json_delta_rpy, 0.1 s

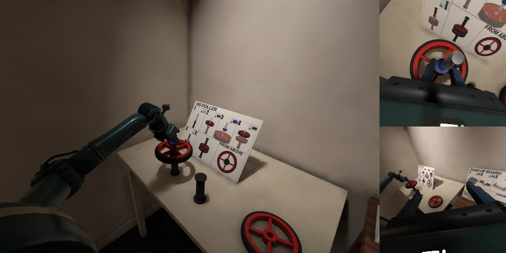R 273 -303 474, 85 47 -22, 49 -87 2, 110. L 602 457 179, 58 0 -81, 1 -100 0, 34. Base. Head 33 25. Camera 107 50 546, 76 49 -42, 54 -84 0

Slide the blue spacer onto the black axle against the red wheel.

{"left": {"position": {"x": 0.1, "y": 0.0, "z": -6.3}, "grip": 0.00}}
